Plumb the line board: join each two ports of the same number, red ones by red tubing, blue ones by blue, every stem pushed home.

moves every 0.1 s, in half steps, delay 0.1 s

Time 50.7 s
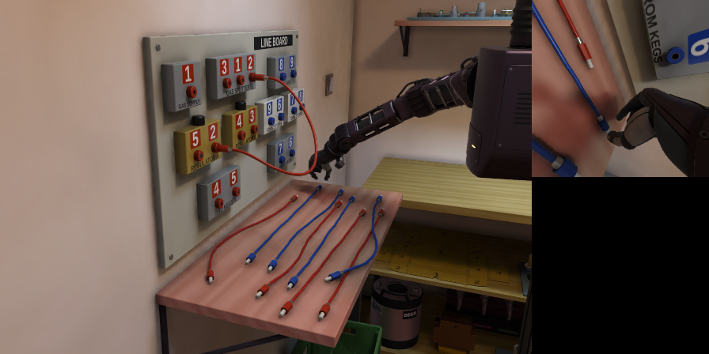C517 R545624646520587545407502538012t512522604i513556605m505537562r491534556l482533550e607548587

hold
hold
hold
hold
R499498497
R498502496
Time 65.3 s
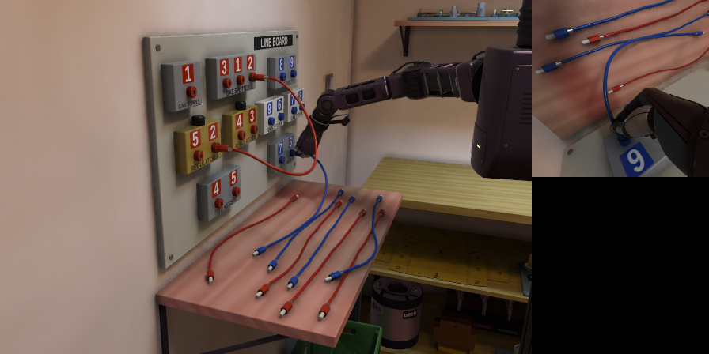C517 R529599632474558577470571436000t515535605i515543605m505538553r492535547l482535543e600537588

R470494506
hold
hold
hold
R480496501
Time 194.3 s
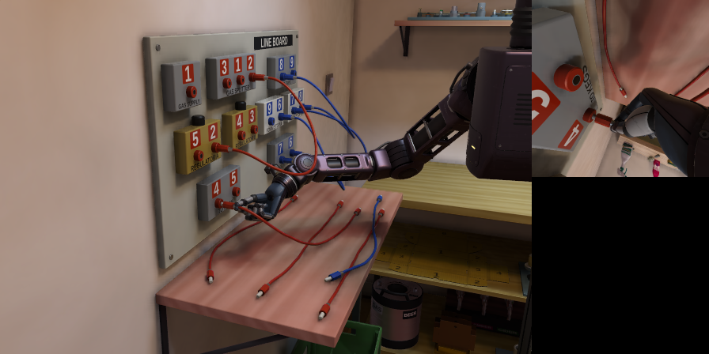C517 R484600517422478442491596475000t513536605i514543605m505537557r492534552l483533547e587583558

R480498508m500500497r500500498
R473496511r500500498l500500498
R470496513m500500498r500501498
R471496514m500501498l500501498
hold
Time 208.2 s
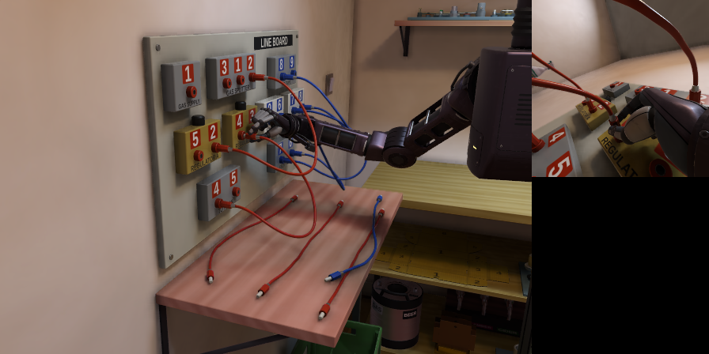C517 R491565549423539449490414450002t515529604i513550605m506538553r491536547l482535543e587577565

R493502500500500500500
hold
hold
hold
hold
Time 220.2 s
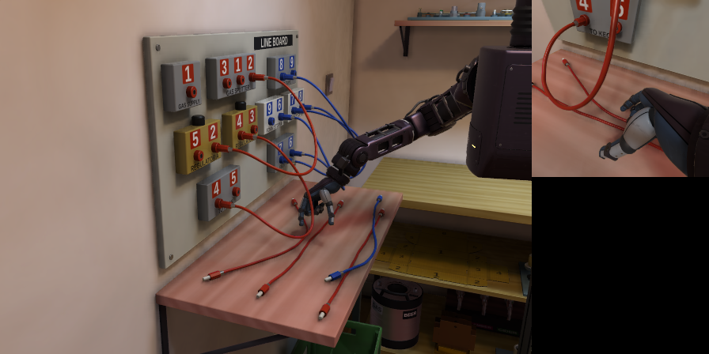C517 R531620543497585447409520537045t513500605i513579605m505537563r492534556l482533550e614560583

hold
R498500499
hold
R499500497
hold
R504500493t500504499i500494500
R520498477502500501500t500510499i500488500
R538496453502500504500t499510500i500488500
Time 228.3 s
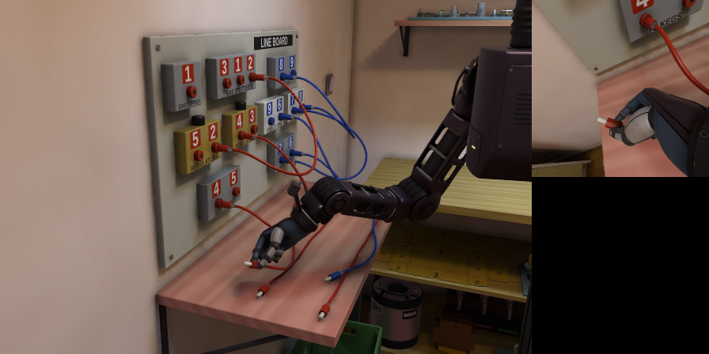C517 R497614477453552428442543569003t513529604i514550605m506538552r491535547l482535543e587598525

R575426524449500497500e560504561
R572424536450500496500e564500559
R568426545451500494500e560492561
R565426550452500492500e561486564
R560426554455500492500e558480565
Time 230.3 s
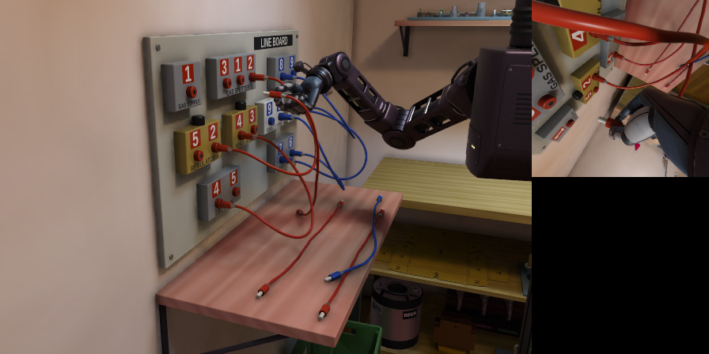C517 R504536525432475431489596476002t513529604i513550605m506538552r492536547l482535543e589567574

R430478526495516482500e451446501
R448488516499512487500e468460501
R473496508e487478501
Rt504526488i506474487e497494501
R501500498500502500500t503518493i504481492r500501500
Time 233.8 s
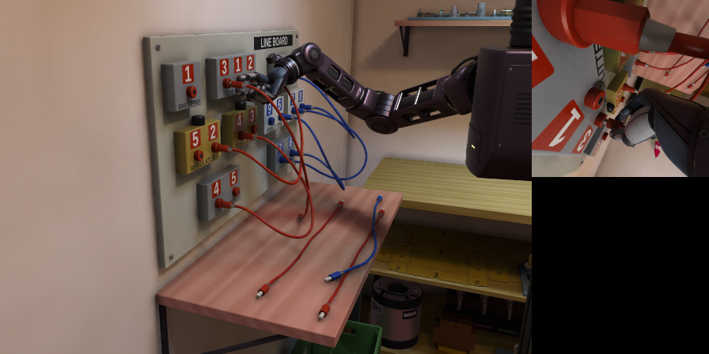C517 R485533532424475440486596477006t511527604i513553606m506538552r492537547l482535543e577556573

R516498487
R523498484m500499502r500499502l500499502
R523498484t501499500m500499504l501498503
R515498488t502500500m500499507r500498506l500498505
R507498493r500499503l500500503
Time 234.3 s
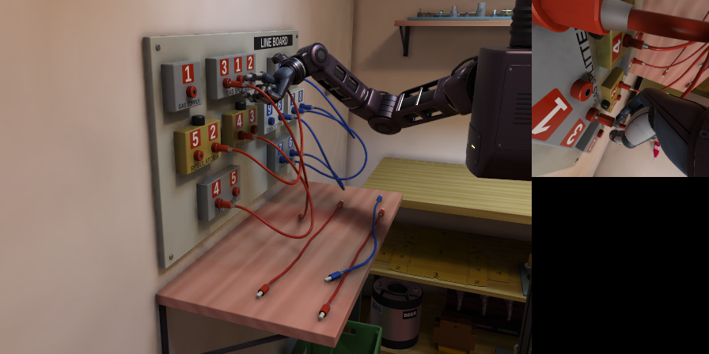C517 R489533530424475440486597478008t511525604i513554606m506537555r492536549l482534545e579557574

Rm500500503l500500502
Rt501500500m500500502r500500502l500500501
Rm500500502l500500501
Rt500502500i500497500m500500503r500499504l501499502
R501500498t500504500i500494500
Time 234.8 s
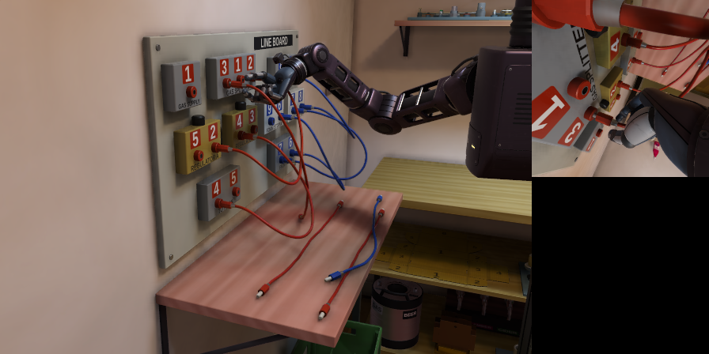C517 R489533529424475440486597478008t512525604i513554606m506536560r492534553l482533548e580557574

Rt500504500
R501498498t500504500i501494500l500500501
Rt500504500i501494500
Rt500504500i500496500
Rt500504500i500499499
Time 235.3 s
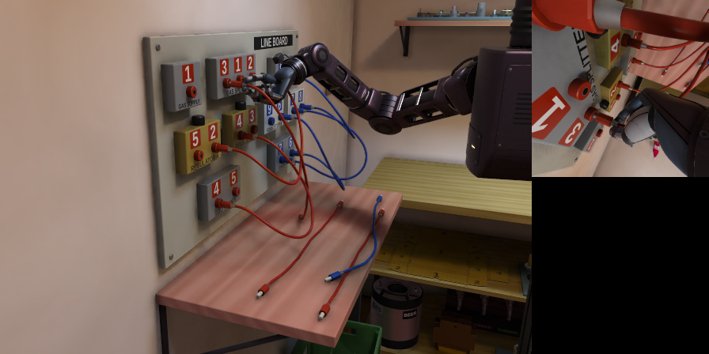C517 R489533530424475440486597478000t512530604i513548607m506536562r492534556l482532550e580557574

Rt501506498i502490497
Rt502515495i504481493m500500498r500500498l500500498
Rt503524490i505473487m500500497l501500498
Rt503527488i506473486r500500497
Rm500500497l501501498
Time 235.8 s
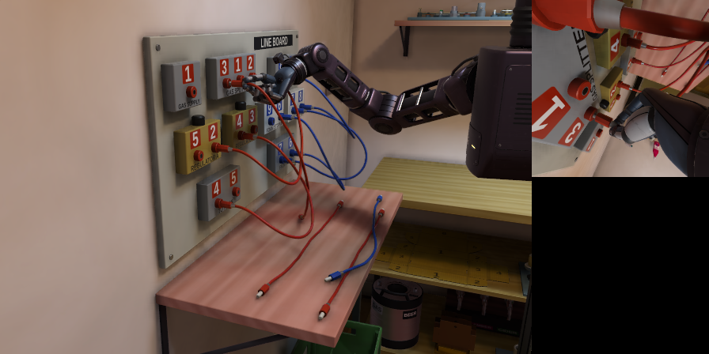C517 R489533530424475440486597478000t513530605i514543605m506537560r492534554l482532549e580557574

Rt503527488i505474486m500500497r500500498l501500498
Rt503527487i505473485r500500498
Ri506473485m500500497r500500498l500500498
R492500502r500500498l500500498
R480504508t503527487m500500498r500500498
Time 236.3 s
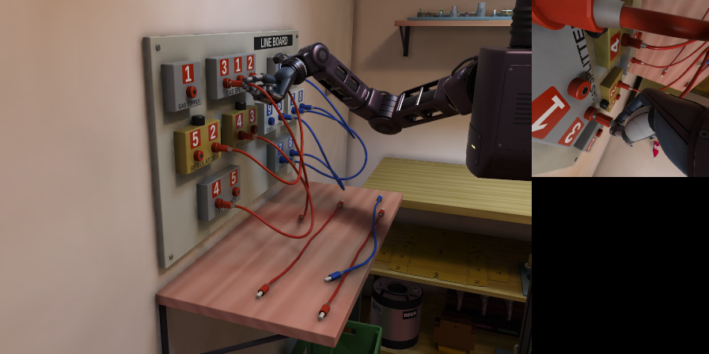C517 R489533530424475440486597478000t513531605i514543606m506537556r492533551l483533546e580557574

R472504513m500500498r500500498l500500498
R466506516
R466508516
Ri506471484m500501499r500501499l500501499
R471506514
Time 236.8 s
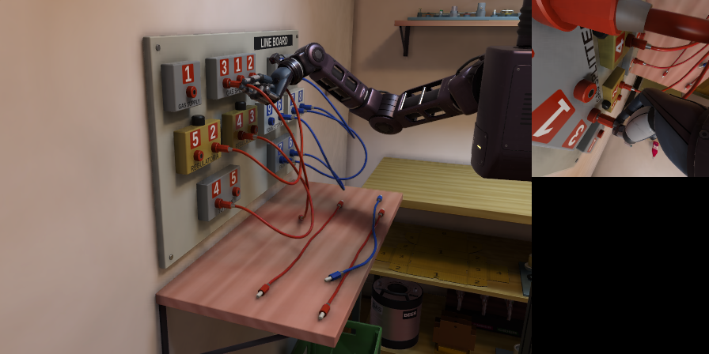C517 R487533530425475439486597478000t509533604i514544606m506537554r492533549l482533544e577557572

hold
hold
R472504517r499501499l500501500
R470504521
R470504521
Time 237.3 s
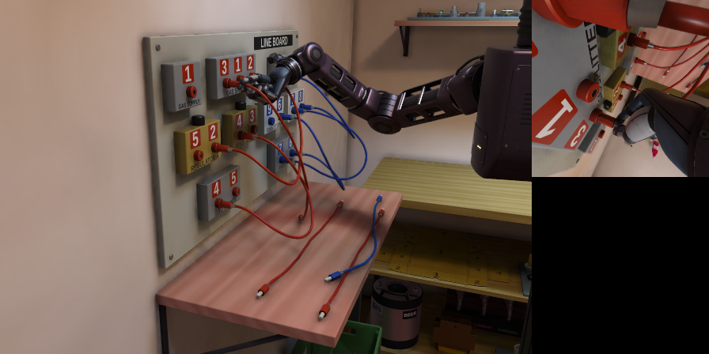C517 R486532530425475439486597478000t508533603i514544606m506538553r492535548l482534543e576557572

R472506520
hold
hold
R485506516
R497504512
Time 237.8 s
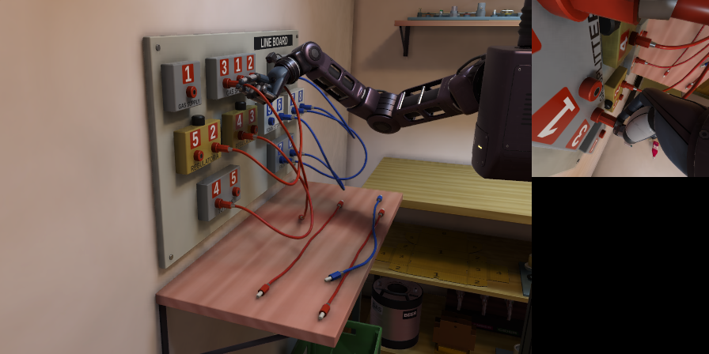C517 R485532529425475439486597478000t508534603i514544606m506538553r491535548l482535543e575556572

R506500509
R514500504
R512500503
R512500503
hold
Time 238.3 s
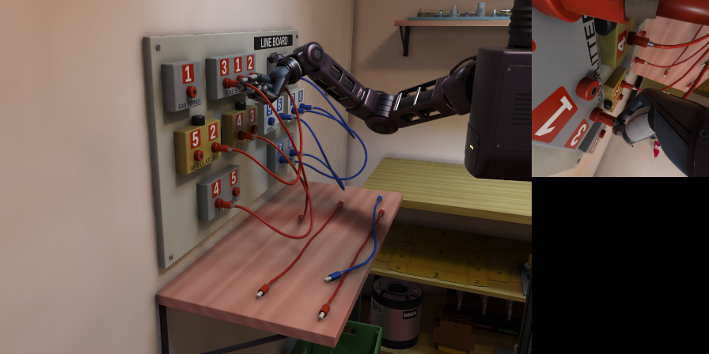C517 R486532529424475440486597478000t510534603i514543606m506538553r491535548l482535543e578556573

hold
R507498500
hold
R507498500
hold
R504498498
hold
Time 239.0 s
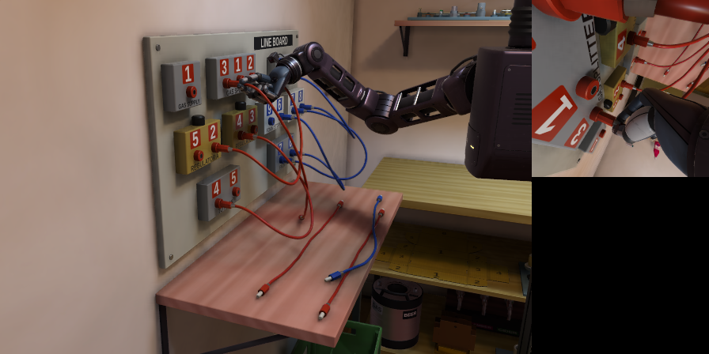C517 R486532529424475440486597478000t510534603i514543605m506538553r491535548l482535543e577556573

hold
hold
R502498497
hold
hold
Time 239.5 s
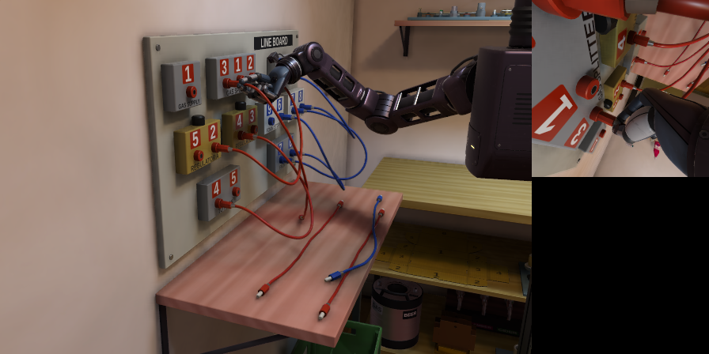C517 R486532529424475440486597478000t510535603i514543605m506538553r491535548l482535543e577556573

hold
R504498498
R504498501t505521491i505476487r500501500
R509500504t503509496i502489494m500499503r500500502l500500501
R512500508t502494500i499506499m500499507r500499503l501499505
Rt502488501i499513500m500500507r500498506l501498506
Rt502487502i499514500m499501504r500499505
Rt501490501i499513500m499500504l500499503
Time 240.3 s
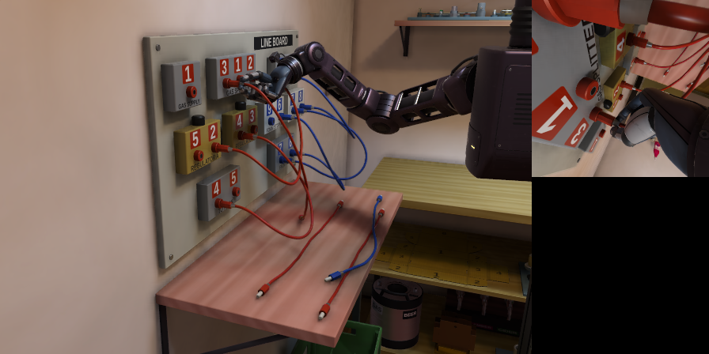C517 R487532530424475440486597478004t512528604i513551605m506537559r491534552l482533548e578556573

Rt500496500i499504500r500500502
Rm500499502r500500502
R506502499t500501500i500498500
R517504511503498499500i500498500
R536506519510494499500
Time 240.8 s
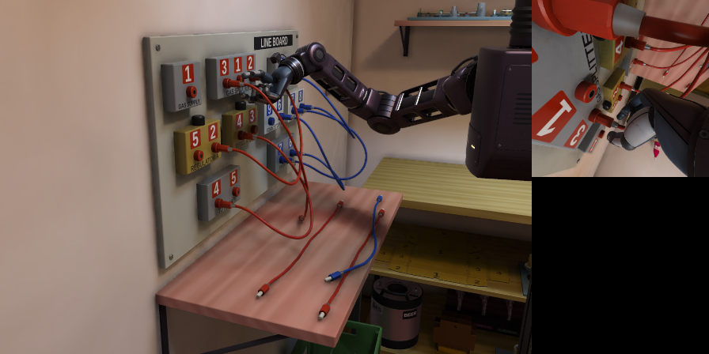C517 R488533531424475440486597478013t513521604i513558605m505536562r491534555l482533550e579557574

R558506514526484498500
R576504498540474498500e547456541
R586500478549466499500e547430545
R591504464552462498500e544422541
R592516463550460497500e541426532
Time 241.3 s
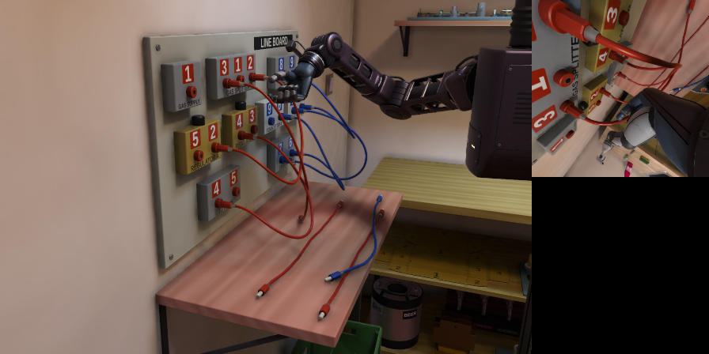C517 R505535531437497422489599505012t513522604i513557605m505536562r491534556l482533550e588548582

R588534469548458496500e539440524
R579552483547454498500e538452518
R568570495545452501500e539462514
R556580506542452502500e532474509
R543586514542450502500e518488505
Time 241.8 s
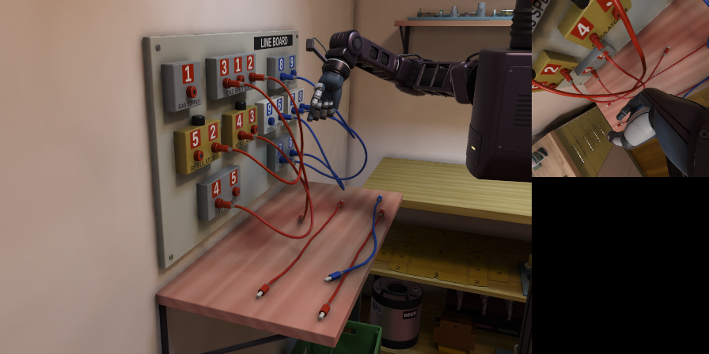C517 R527548526471533410480590540012t513522604i513557605m505536562r491534556l482533550e599534588

R533590522541450503500e511494502
R524588533540450505500e509500501
R516586544541448508500
R509586552539448509500
R501582556538448511500
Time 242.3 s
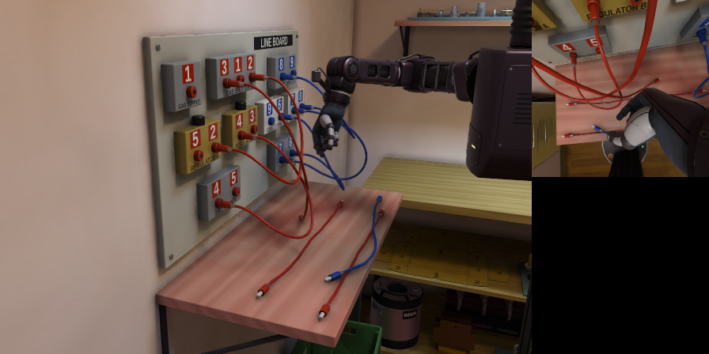C517 R535572535507563423454571554012t513522604i513557605m505536562r491534556l482533550e602533589

R496578560537448513500
R492574562536450514500
R490572563537450517500
R489570564537450517500
R489570564537450520500
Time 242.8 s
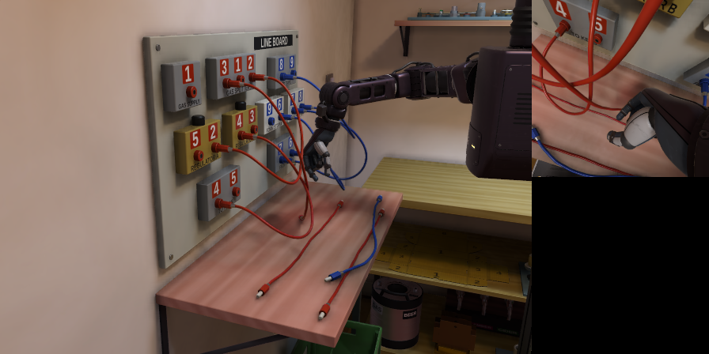C517 R534593553526585455424547545012t513522604i513557605m505536562r491534556l482533550e603537588

R486570565536450522500
R486570565537450524500
R485570562536452526500
R485570559536454526500
R484568557534456528500
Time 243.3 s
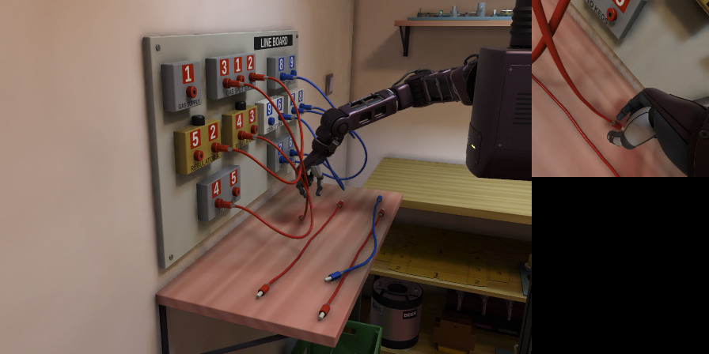C517 R530612571519598495403519516012t513522604i513557605m505536562r491534556l482533550e605542588

R484562549530460527500
R486550539523470523500
R489532524518480517500
R494514508
hold
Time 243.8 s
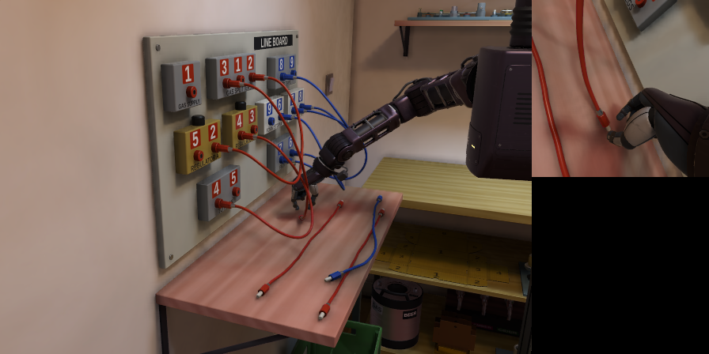C517 R526625583499598520400500491012t513522604i513557605m505536562r491534556l482533550e606547587

R499498497
R499498497500500500500
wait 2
R497510486502506501500
R492520476503512499500
R493526474503512499500
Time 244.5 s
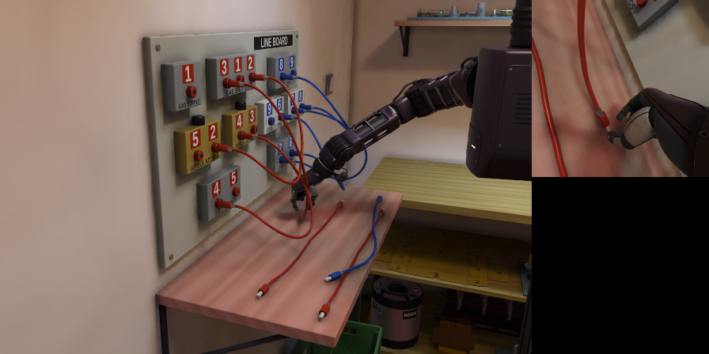C517 R525626582498598520400500492012t513522604i513557605m505536562r491534556l482533550e606549586

R494524479502508501500
R499516490502504501500
R501504496
hold
hold
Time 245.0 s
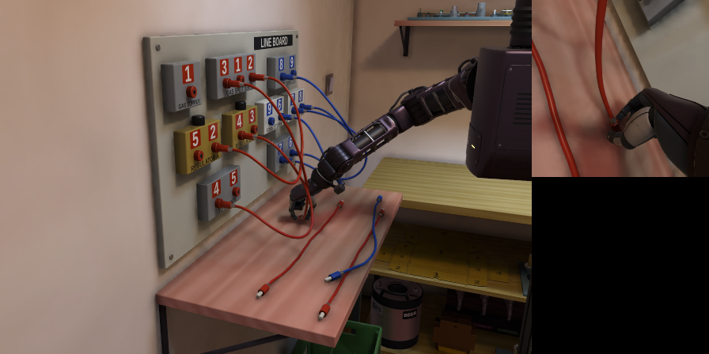C517 R524631578500598522400500498012t513522604i513557605m505536562r491534556l482533550e604553585

Rt500504500i500496500
hold
Rt500504500i500495500
Rt500504500i501495500
Rt500504500i501495500
Rt499501500i500498500
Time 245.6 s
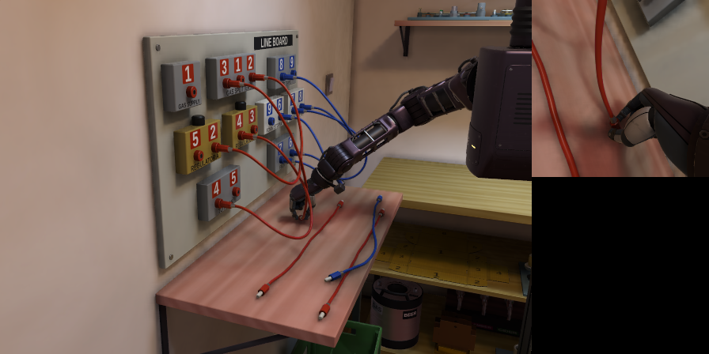C517 R524630578499598522400500498005t513526605i513552606m505536562r491534556l482533550e604553585

Rt500509497i501491497m500500499r500500499l500500499
Rt502518493i503482492m500500497r500500497l500500498
Rt503525489i504477488l501500498
Ri504478489m500500497l501501498
Ri504478490m500500497r500500498l501501498
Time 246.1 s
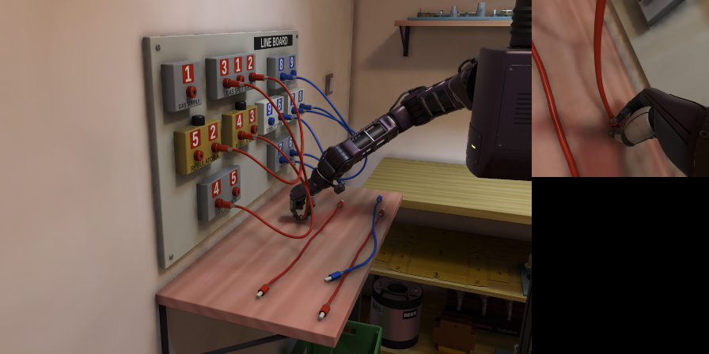C517 R524630578499598522400500498002t513528604i514549605m505536560r492534553l482533548e604553585

Rt503524490r500500498
Rm500500497r500500498l500500498
hold
Rm500500497r500500498l500500498
R502488497501498498500
R502470494502494494500
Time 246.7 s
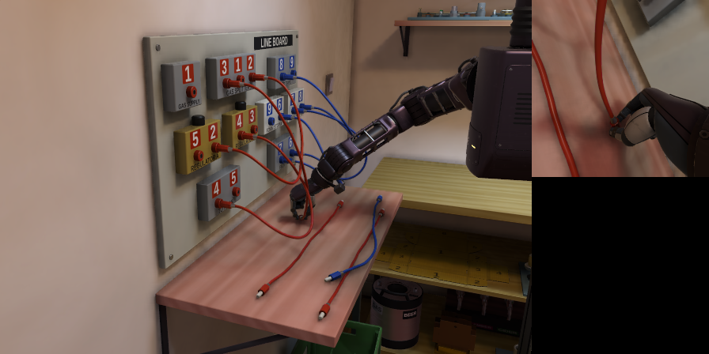C517 R524630578499598522400500498002t513528604i513550605m505537555r492534550l482533545e604553585

R499446490505486489500i505477489m500501498r500501498l500501499
R498426482507474483500
R497408476506464480500
R494398472505458482500
R494394477501456488500t504524490r500501499l500501499
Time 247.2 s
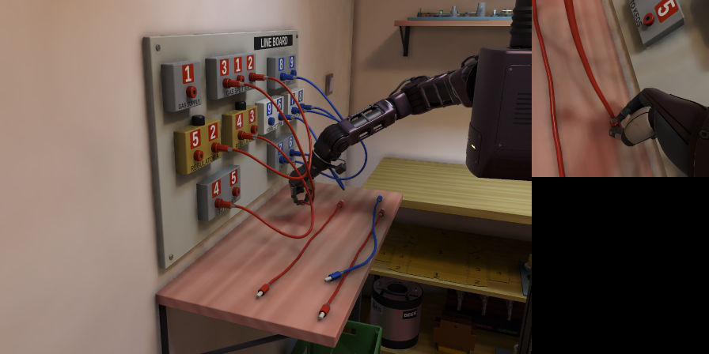C517 R524616575506596526402511482003t513528604i513550605m505538553r492535548l482534544e603545587

R496392488498454496500
R495390489494452506500
R491392484491452513500
R483398472490452522500
R477408463490452529500
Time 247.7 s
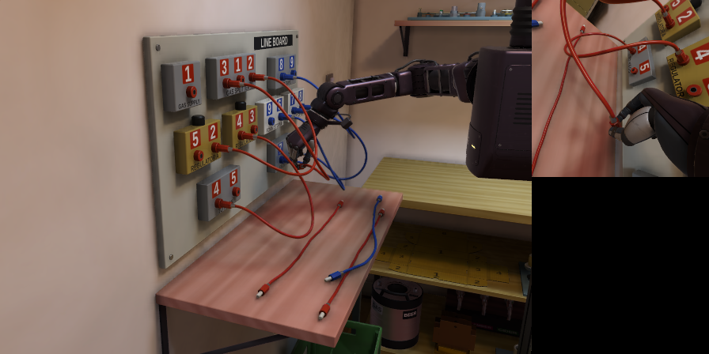C517 R522588571495597525418510444003t513528604i513550605m505538553r492535547l482535543e606535589

R469418460491454535500e503484502
R463428466493458539500
R456444476492462541500
R452462490495464540500
R453478502497472534500
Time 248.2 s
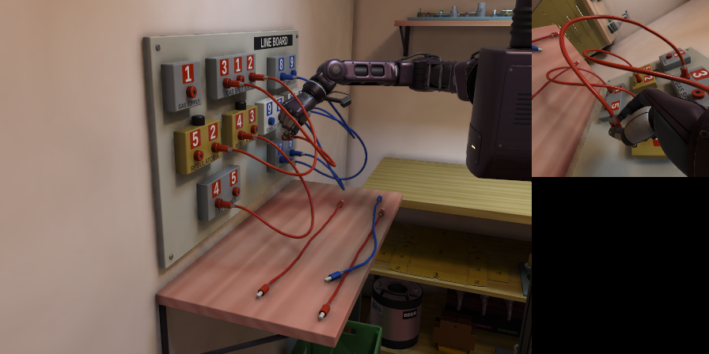C517 R512568563459591509447484417003t513528604i513550605m505538553r492535547l482535543e606533589

R460490507498480525500
R472496506498490513500
hold
R499498497501500503500
hold
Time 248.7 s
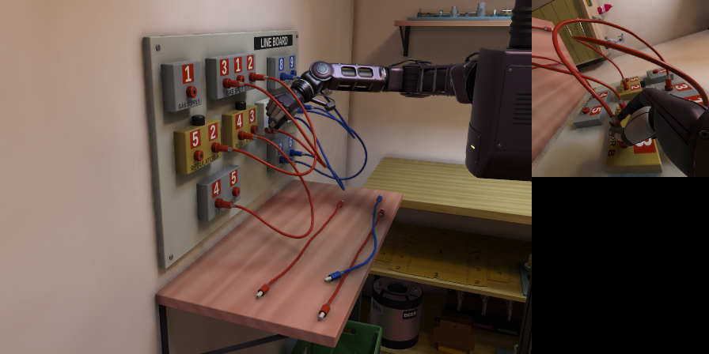C517 R503565564442582499464474410003t513528604i513550605m505538553r492535547l482535543e600536588

hold
R496500499501496498500
R489500498501494498500
R487498498
R490498501500498500500
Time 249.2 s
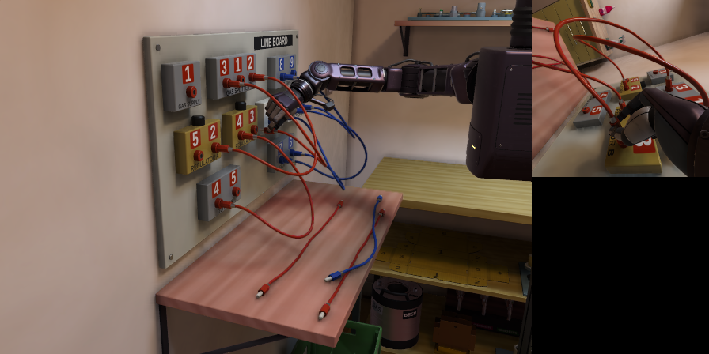C517 R502565564442581498466474409003t513528604i513550605m505538553r492535547l482535543e599537588

R492498502
R492498502
hold
hold
hold
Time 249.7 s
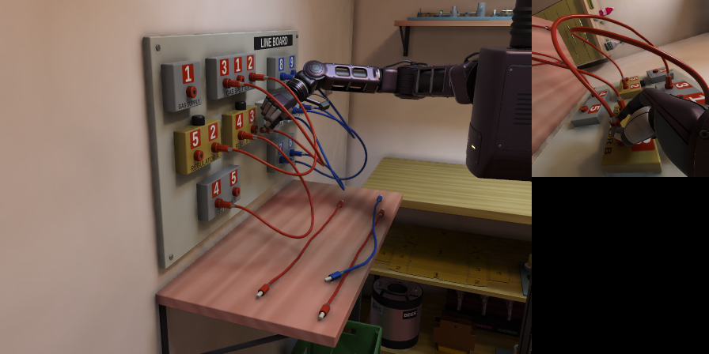C517 R500564565442582497467474409003t514528604i513550605m505538553r492535547l482535543e596537587

R494500501502496501500
R491500503501492503500
R487502506501490503500
R484502506501490503500t500523490r500501500
R486502507
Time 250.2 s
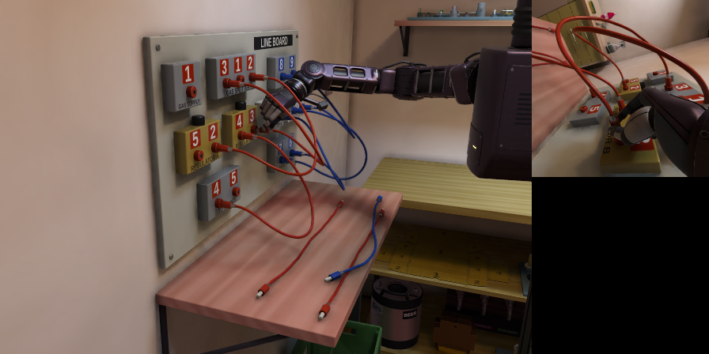C517 R499564565441581495472474408002t516529604i513550605m505538553r492535547l482535543e594538586

R491502503
hold
hold
R497502498499508497500t499513495i502486495
R502500494499516497500t500501500i500499500
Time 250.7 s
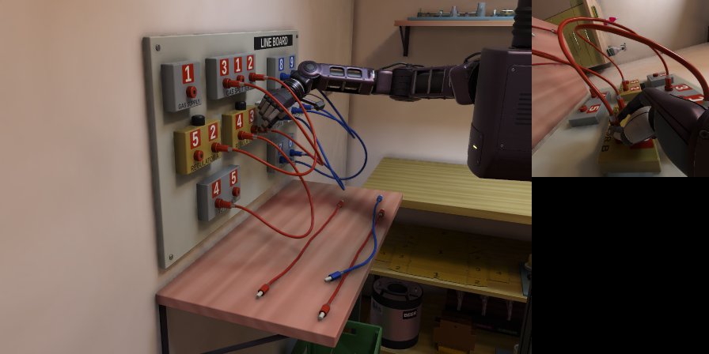C517 R498564566441580493475474407002t516529604i513550605m505538553r492536547l482535543e592539585

R502500494499514497500t500498500i500502500
R502500497t501498500i500503500
R509500494
R516500491
R522500488
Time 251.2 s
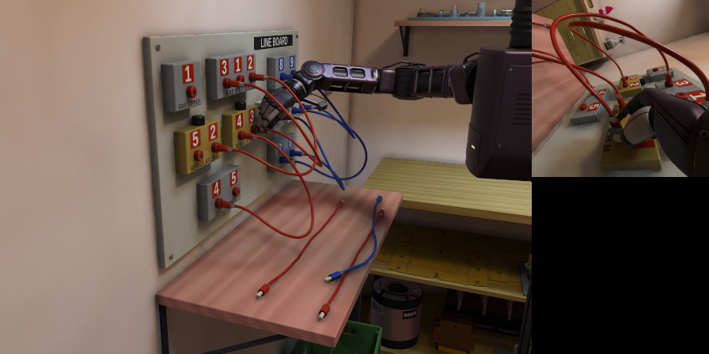C517 R499565565442581498467474409007t516526604i513553605m505538553r492536547l482535543e595538587

R526502486t499499500m500500502r500500501l500500501
Rr500500503l500500502
R506498494t498499500m500499506r500498505l500498504
Rt498499500m500499504r500499503l501497504
Rm500498504r500498504l501498504
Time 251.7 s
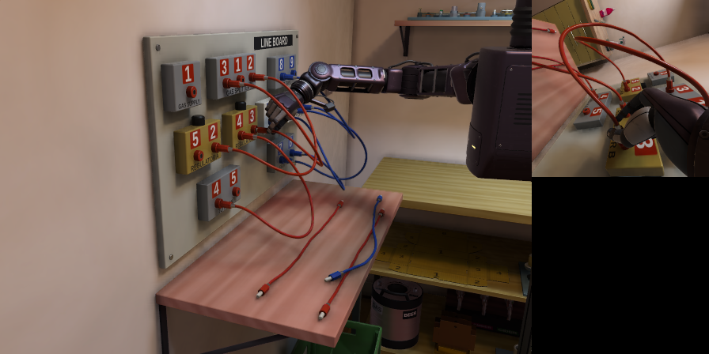C517 R503565564442581498467474409008t515525604i513553605m505537555r492536550l482535545e600537588

Rt498504500i500496500m500500505r500499504l501499504
hold
R501500498i500495500
Rt500504500i501495500
Rt500504500i500495500
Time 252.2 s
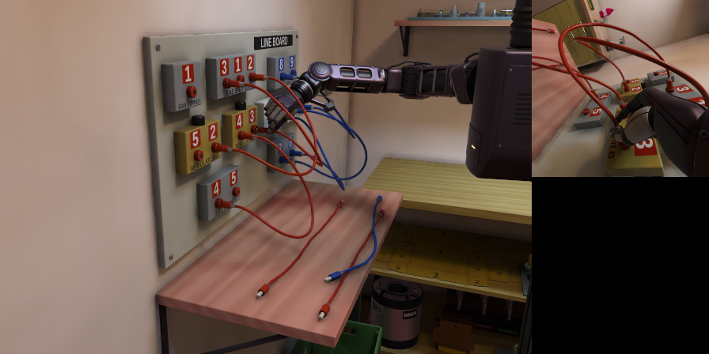C517 R503565564442581498467474409002t512528604i513550605m505536562r492534555l482532550e600537588

Rt500504500i500495500
Rt500505500i501494499
Rt500506500i501494499
R499500497t500507499i501493498
Rt500502499
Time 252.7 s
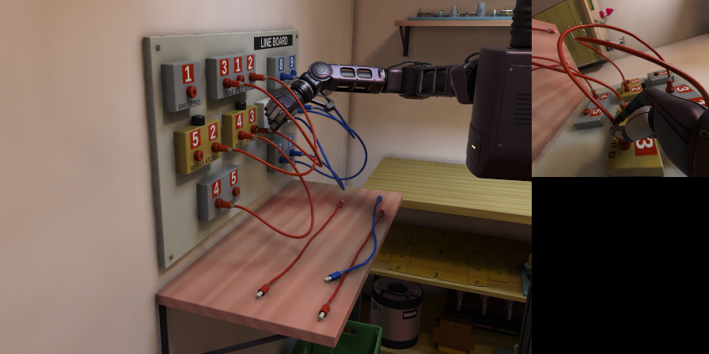C517 R503565564442581498467474409000t513531605i514546606m505536562r492534555l482532550e600537588

Rt501513495i502487495m500500499r500500499l500500499
Rt502523491i504477490m500500497r500500498l500500498
Rt503531485i506471484
Rm500500497r500500497l501500498
Rm500500497l501500498
Rr500500498
